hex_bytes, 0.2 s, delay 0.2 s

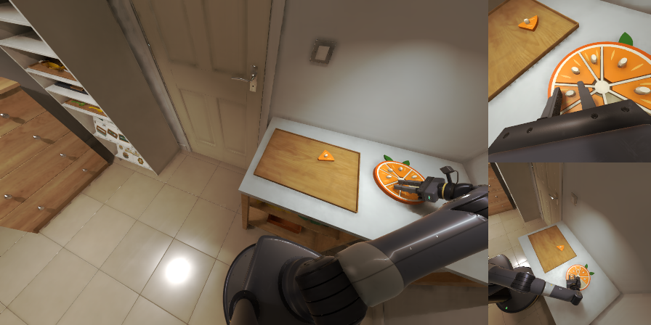R 702 657 345, -44 69 57, 80 1 60, 33. Base. Camera 700, 0 81 58, 100 0 0

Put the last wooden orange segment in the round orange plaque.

A047218DF7A382988FB35800800800
